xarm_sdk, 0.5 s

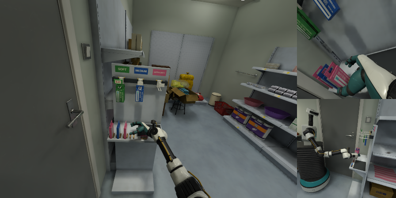R 708 -345 76, 49 82 -30, 85 -52 0, 76, tips 15 1 125, 24 92 126, 6 92 126, -10 41 66, -22 39 59. Base. Head -35 16. Camera 158 -58 602, 73 -54 -41, -56 -82 10
arm.set_servo_cartesian([707.8, -344.7, 75.8, -179.7, -72.7, 58.5])
arm.set_gripper_position(669)
arm.move_thumb(14.7, 1.4, 124.5)
arm.move_index(23.9, 92.1, 125.5)
arm.move_middle(6.4, 91.8, 125.5)
arm.move_ring(-9.9, 40.7, 66.2)
arm.move_little(-21.7, 39.5, 59.5)
base.move(0.0, 0.0, 0.0)
head.move(-34.6, 16.0)

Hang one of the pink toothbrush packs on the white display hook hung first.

arm.set_servo_cartesian([728.2, -310.9, 63.4, -180.8, -73.2, 59.8])
arm.set_gripper_position(627)
arm.move_thumb(14.7, 2.5, 124.5)
arm.move_index(23.9, 91.1, 125.5)
arm.move_middle(6.4, 90.8, 125.5)
arm.move_ring(-9.9, 39.7, 66.2)
arm.move_little(-21.5, 39.4, 59.3)
base.move(0.1, -0.1, 0.0)
head.move(-34.4, 16.0)
